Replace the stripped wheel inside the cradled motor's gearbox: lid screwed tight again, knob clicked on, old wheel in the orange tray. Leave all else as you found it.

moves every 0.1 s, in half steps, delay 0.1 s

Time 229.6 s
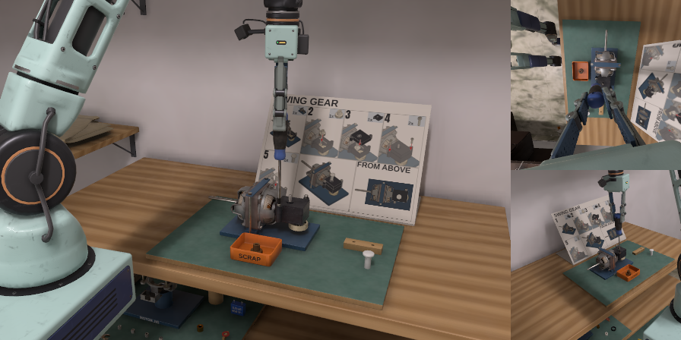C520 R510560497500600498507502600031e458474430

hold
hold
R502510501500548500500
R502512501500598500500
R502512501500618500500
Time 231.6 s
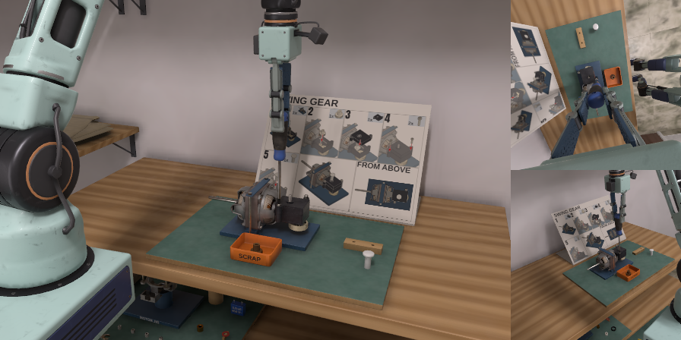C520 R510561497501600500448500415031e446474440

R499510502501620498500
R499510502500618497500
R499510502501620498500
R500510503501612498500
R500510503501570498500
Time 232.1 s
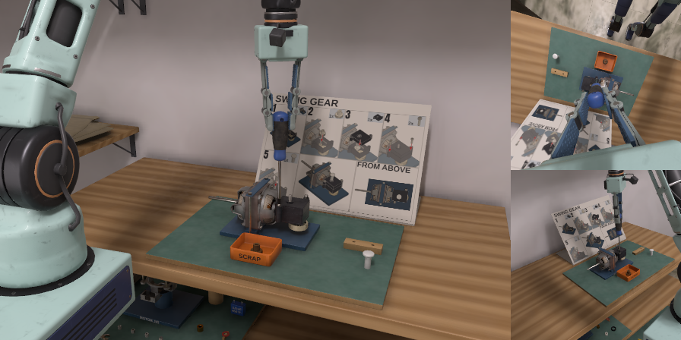C520 R510561496501600498400501505031e442475444

R500510503500528500500
hold
hold
R502500501
R502490501500494500500
R502486501500452500500
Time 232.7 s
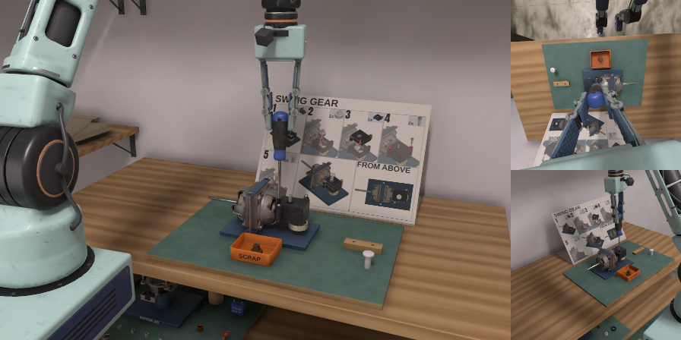C520 R510561497501600498401501516031e442476445

R500486500501408498500
R500488500500388500500
R500488500499384502500
R502494501499382502500
R502498501502384501500
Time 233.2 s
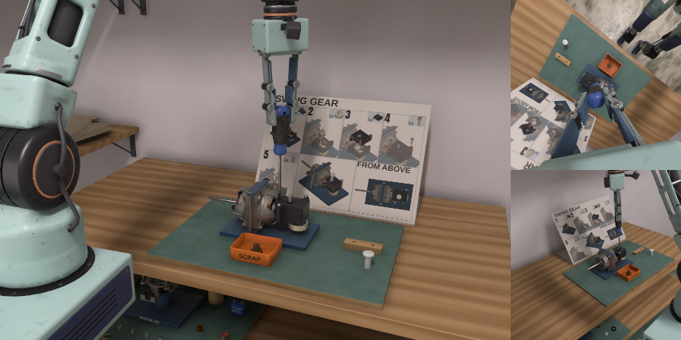C520 R510557497502600499426501433031e444474440

R500500500500384500500
R500500500500384500500
R500500500499384502500
R500500500499382502500
R500500500499384502500
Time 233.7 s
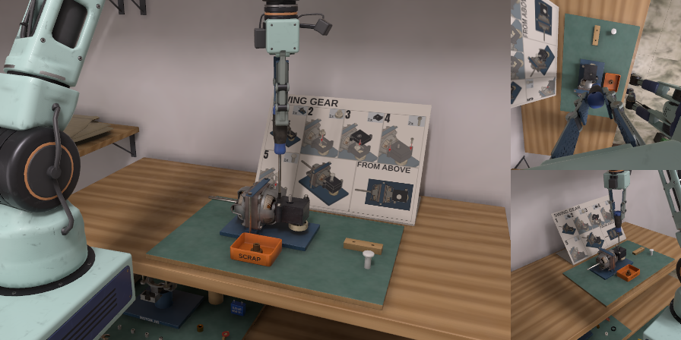C520 R510557497501600501525500403031e448473436

R499500502500382500500
R499500502500384500500
R500500500500386500500
R500500500499384502500
R500500500499382502500
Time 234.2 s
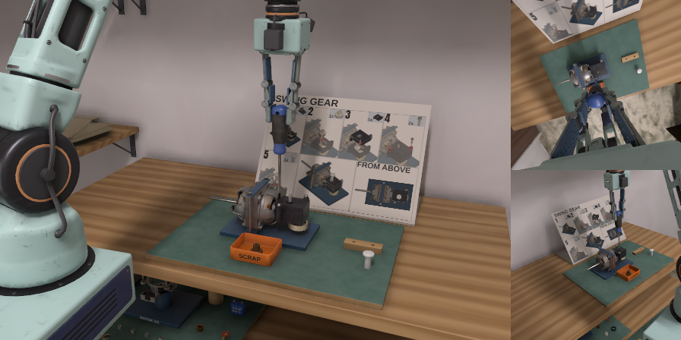C520 R510557497500600501598500478031e452473433

R499502502500384500500
R498506499500384500500
R498508499500384500500
R500508500499384502500
R498506499499382502500
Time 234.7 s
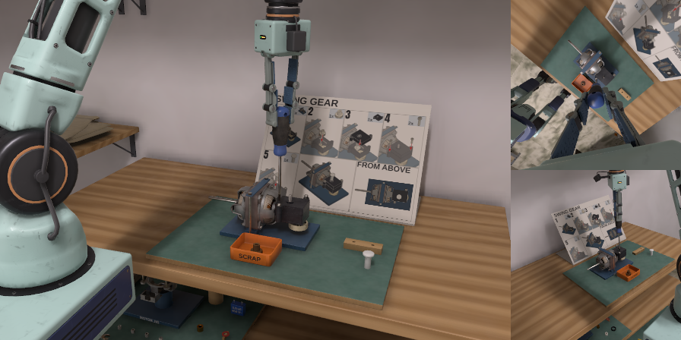C520 R510559497499600499564501576031e456474431

R498508499500392500500
R498512499502434501500
R500516500500476500500
R499514502500496500500
hold
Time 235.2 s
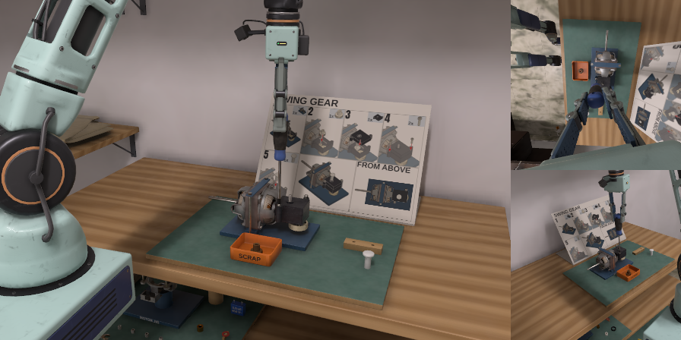C520 R510561497499600499506501600031e458474430

R502512501
hold
R502512501500510500500
R502512501500550500500
R502512501500594500500
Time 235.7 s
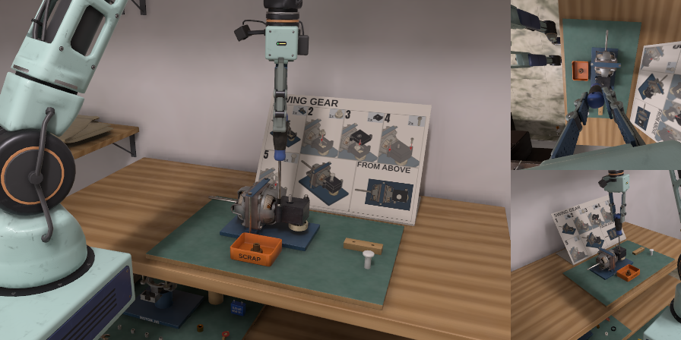C520 R510561497499600499513501599031e457474431

R500512503500616500500
R499512502500618500500
R502512501500620500500
R502510501500618500500
R502510501500618500500
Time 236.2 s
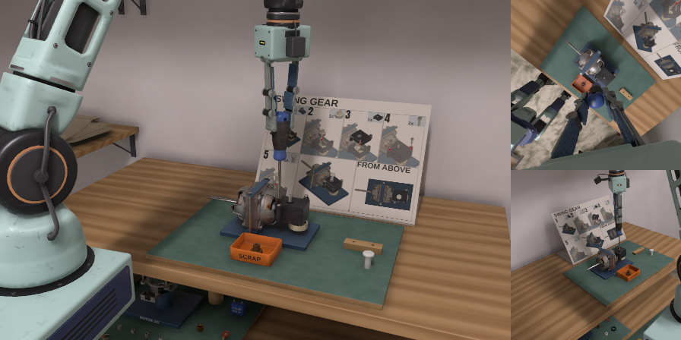C520 R510561497499600500592501539031e454474433

R500510500500620500500
R500510500501620498500
R500510500500620500500
R502510501500622500500
R502510501500616500500
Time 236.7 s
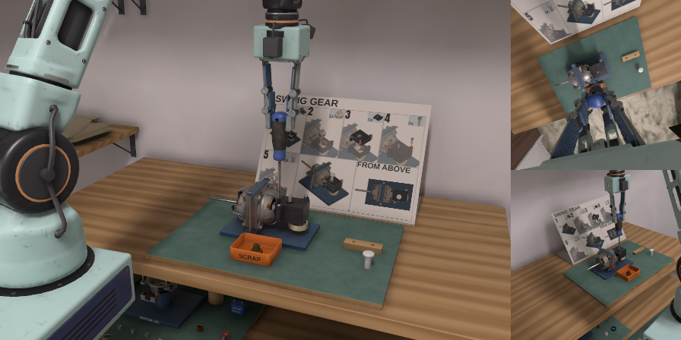C520 R510561497500600501577500437031e450473436

R500510500500590500500
R502500501500496500500
hold
hold
hold
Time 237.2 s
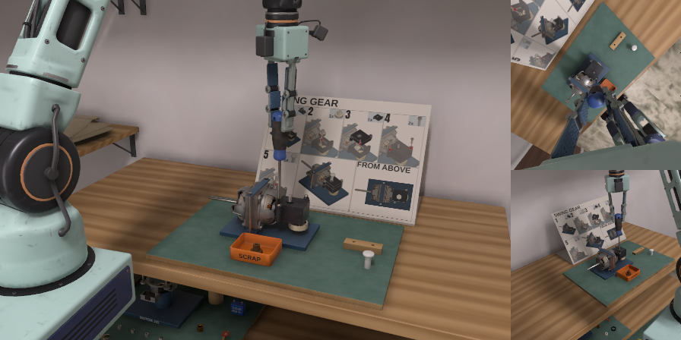C520 R511561497500600501557500418031e449473436

hold
hold
R500500500500502500500
R500496500
R500490500
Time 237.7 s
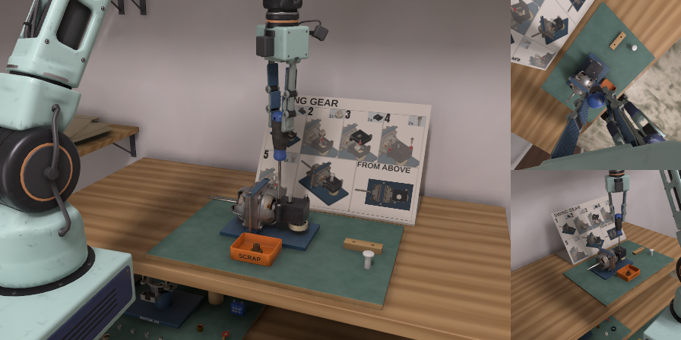C520 R510561497501600500556500417031e449473436

R500490500
hold
hold
R503480503500480500500
R508462507500456500500
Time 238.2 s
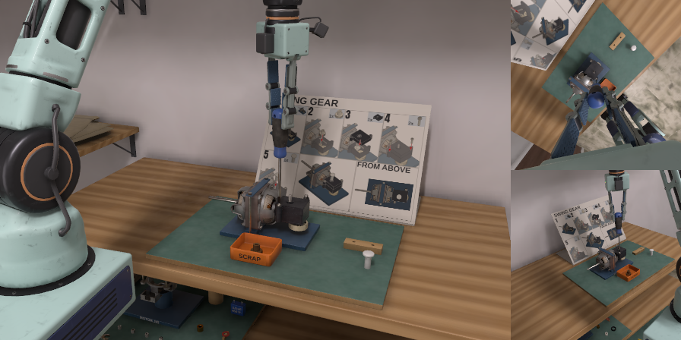C520 R511558497501600501561500421031e449473436

R515470510500428500500
R521492513498402499500
R525500517498388499500
R522500517500388500500
R522500517500386500500
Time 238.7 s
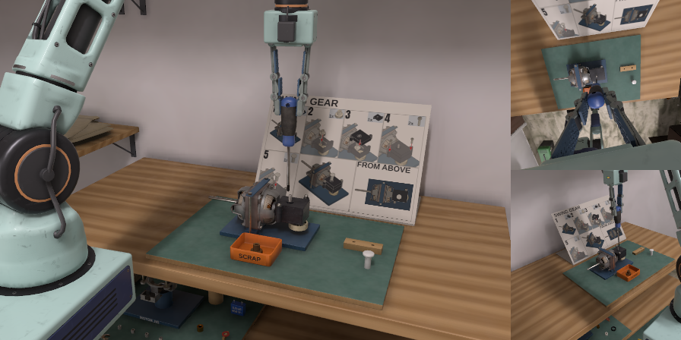C520 R516554501500600500600500497031e456476437

R522500517500386500500
R522504517498384499500
R521508516500388500500
R521512516499386502500
R524514515499390502500
